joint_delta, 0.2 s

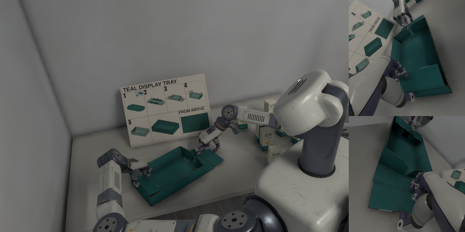R joints 54 35 -56 70 92 -61 -53, 630 -163 13, 4 10 -99, 34 93 11, 34, tips 15 12 110, 15 80 110, 6 44 74, -10 40 66, -21 39 60. L joints 69 38 -71 68 103 -63 -54, 639 174 67, 2 -3 -100, -27 96 -3, 22, tips 14 -21 124, 16 -70 123, 6 -45 63, -10 -43 56, -22 -42 51. Torso joints 640. Base. Camera -223 536 987, 70 -45 -56, -60 -80 -11

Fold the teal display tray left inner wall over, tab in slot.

R509492508505506496513499t502501500i500500500m500500500r500500500l500500499 L491487489474491500489485t502486498i501508500m500500501r500500500l500500500 T499 B500500500
